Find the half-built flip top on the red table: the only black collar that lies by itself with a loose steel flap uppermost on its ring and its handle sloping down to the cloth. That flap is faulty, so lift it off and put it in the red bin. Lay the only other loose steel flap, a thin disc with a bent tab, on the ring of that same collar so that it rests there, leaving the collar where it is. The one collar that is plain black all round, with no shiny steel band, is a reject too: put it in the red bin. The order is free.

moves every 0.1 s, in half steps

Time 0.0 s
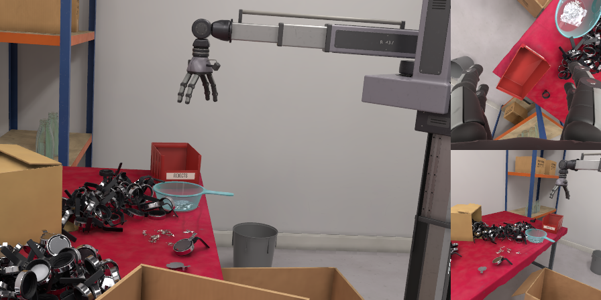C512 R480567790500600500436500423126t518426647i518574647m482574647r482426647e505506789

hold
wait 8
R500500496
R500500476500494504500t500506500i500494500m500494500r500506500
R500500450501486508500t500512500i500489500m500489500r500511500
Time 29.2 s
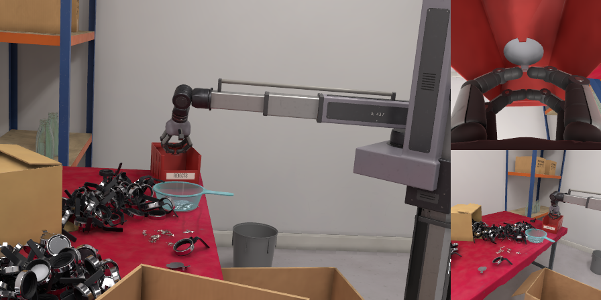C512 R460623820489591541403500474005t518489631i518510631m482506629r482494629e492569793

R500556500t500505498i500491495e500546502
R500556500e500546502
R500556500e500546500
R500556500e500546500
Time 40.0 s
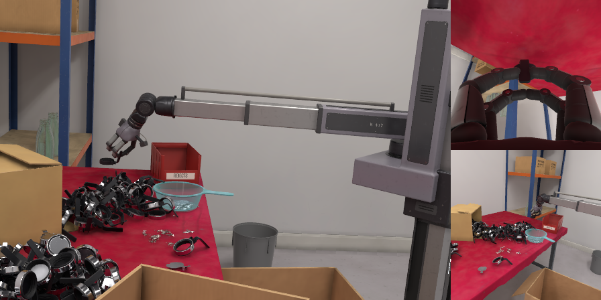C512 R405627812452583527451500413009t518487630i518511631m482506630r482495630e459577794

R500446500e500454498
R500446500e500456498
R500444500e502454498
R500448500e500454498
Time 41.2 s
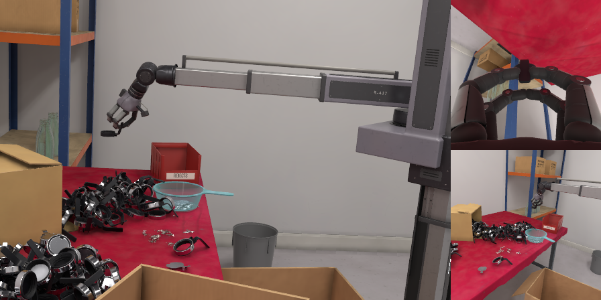C512 R405601812453584526451500413009t518487630i518511631m482506630r482495630e459549794

hold
R518504503498508498500
R538504505496516498500
R557506508492524499500
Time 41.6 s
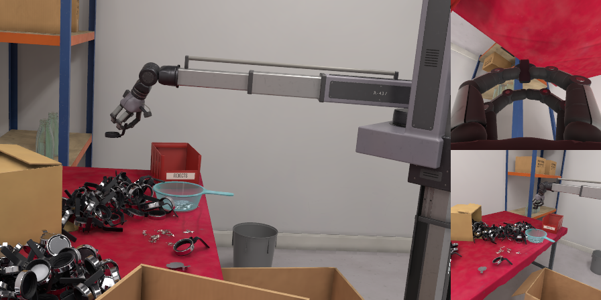C512 R410602813456585528445498417009t518487630i518511631m482506630r482495630e461549794

R569508509488528499500
R577508510488532499500
R581506510490534499500
R581506510494534498500
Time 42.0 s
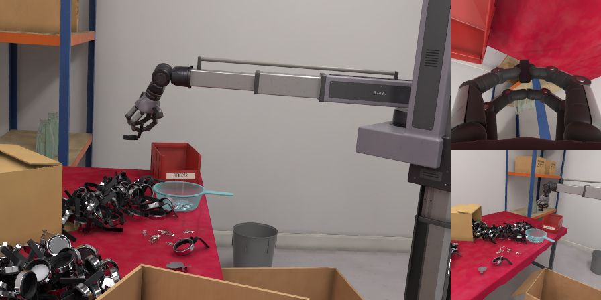C512 R426603815463588530427493432009t518487630i518511631m482506630r482495630e472549794

R583504512496534498500
R583502510498534498500i500483489m500486491
R583502508500536498500
R577498506506534496500
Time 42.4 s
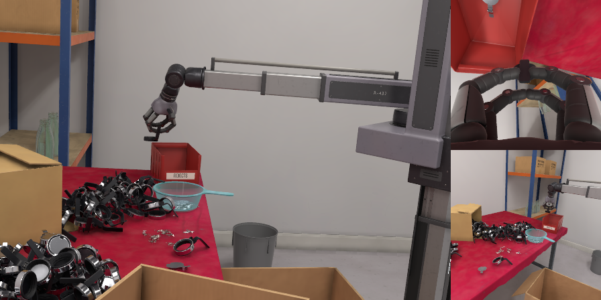C512 R444604817473589538412493453009t518487630i518511631m482506630r482495630e484549793

R575494506512532493500
R565492505514526495500
R556490504512524495500
R542492505508518497500
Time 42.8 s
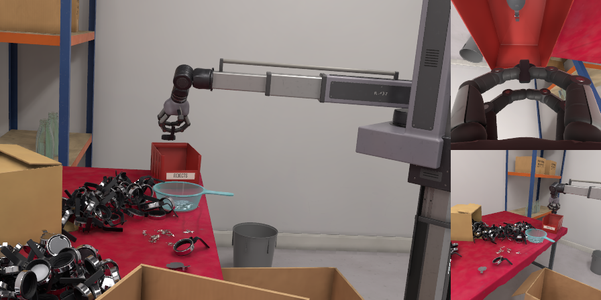C512 R457602818484586549405499470009t518487630i518511631m482506630r482495630e492549788

R530494504506514500500
R516498501
hold
hold
hold
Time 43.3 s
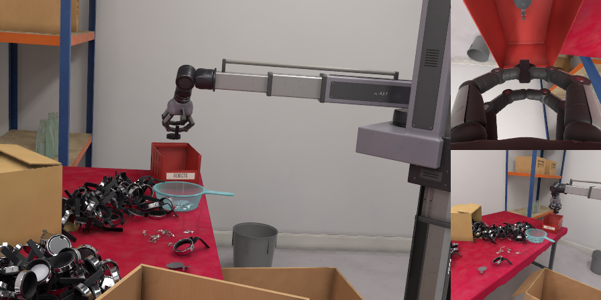C512 R460601819486585551404500474009t518487630i518511631m482506630r482495630e494549786

R498500500
R496500500
hold
hold
hold
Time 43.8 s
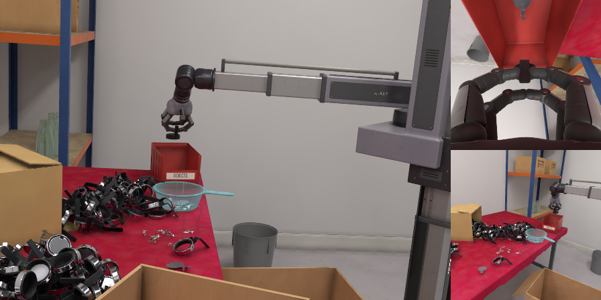C512 R460601819486585551404500474009t518487630i518511631m482506630r482495630e493549786

R500504500
R500514500e500512500
R500526500e498526500
R500540500e498536502
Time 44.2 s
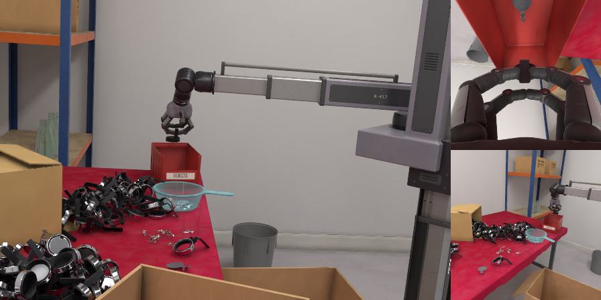C512 R460605819486585551404500473009t518487630i518511631m482506630r482495630e493552786

R500552500e498544504
R500562500e497546508
R500558500e496546504
R500556500e498546502
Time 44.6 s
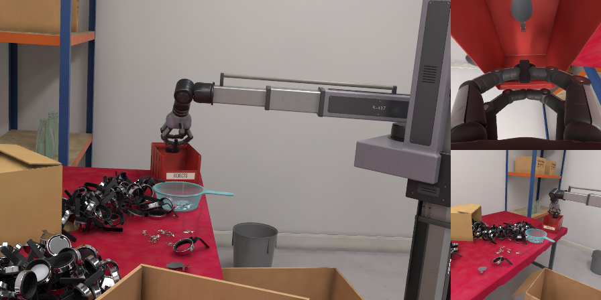C512 R460616819486586550404500473009t518487630i518511631m482506630r482495630e493562787

R500556498e498546500
R500556500e498546502
R500556500e498546502
R500554500e498546500
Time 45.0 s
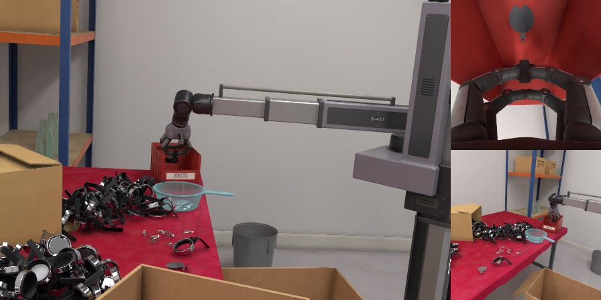C512 R460626819486586549404500473009t518487630i518511631m482506630r482495630e493572787

R500556500e498546500
R500554500e498546500
R500548500e500546498
R500536500e502540494
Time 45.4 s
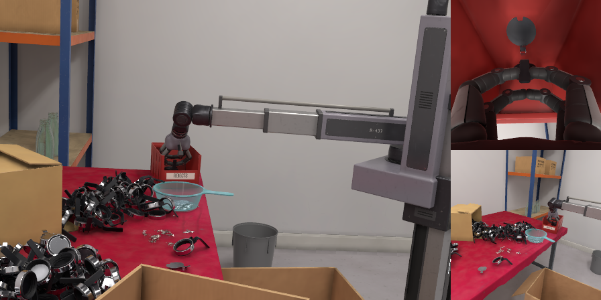C512 R460635819486585551404500473009t518487630i518511631m482506630r482495630e493582787

R500518500
hold
hold
hold
hold
